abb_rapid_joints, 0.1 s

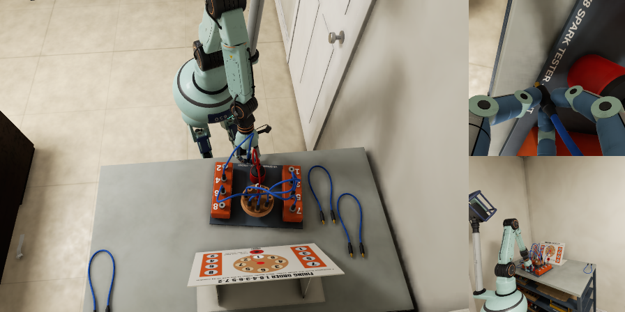R joints 3 10 142 -32 3 60, 357 -30 50, 30 -5 -95, 81 -52 28, 10, tips 0 -14 146, 11 7 146, -10 6 145. Torso joints 272. Base. Camera 906 -359 1213, -44 21 -87, 44 90 0
MoveAbsJ [3.3,10.4,141.5,-32.2,2.8,60.4], vmax, fine, tool0;
g_MoveTo 9.9;
Set_thumb [0.0,-14.4,146.1];
Set_index [11.1,6.6,145.8];
Set_middle [-10.0,5.5,145.3];
Set_torso [272.2];
Set_base [0.0,0.0,0.0];

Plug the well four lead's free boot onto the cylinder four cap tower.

MoveAbsJ [0.8,4.8,138.9,-20.8,13.0,55.4], vmax, fine, tool0;
g_MoveTo 0.0;
Set_thumb [0.0,-0.9,139.2];
Set_index [-4.9,-3.4,135.8];
Set_middle [5.0,-2.5,136.3];
Set_base [0.2,0.0,0.0];
